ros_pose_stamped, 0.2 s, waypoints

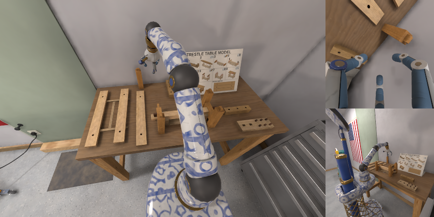R 726 110 212, 37 6 -93, 91 16 38, 66, tips 0 -41 147, 36 21 147, -36 20 147. Base. Camera 15 140 642, 63 -9 -77, -14 -99 0
pose: {position: {x: 0.7263, y: 0.1095, z: 0.2122}, orientation: {x: 0.630, y: 0.753, z: 0.145, w: 0.126}}
gripper: {position: 0.0661}
thumb: {thumb_x: 0.0000, thumb_y: -0.0409, thumb_z: 0.1467}
index: {index_x: 0.0356, index_y: 0.0207, index_z: 0.1466}
middle: {middle_x: -0.0358, middle_y: 0.0203, middle_z: 0.1465}
base: {forward: 0.0000, left: 0.0000, turn_left: 0.000}

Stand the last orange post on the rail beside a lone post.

pose: {position: {x: 0.7268, y: 0.1100, z: 0.2115}, orientation: {x: 0.630, y: 0.753, z: 0.145, w: 0.125}}
gripper: {position: 0.0668}
thumb: {thumb_x: 0.0000, thumb_y: -0.0410, thumb_z: 0.1467}
index: {index_x: 0.0356, index_y: 0.0208, index_z: 0.1465}
middle: {middle_x: -0.0359, middle_y: 0.0202, middle_z: 0.1465}
base: {forward: 0.0119, left: 0.0451, turn_left: 0.000}
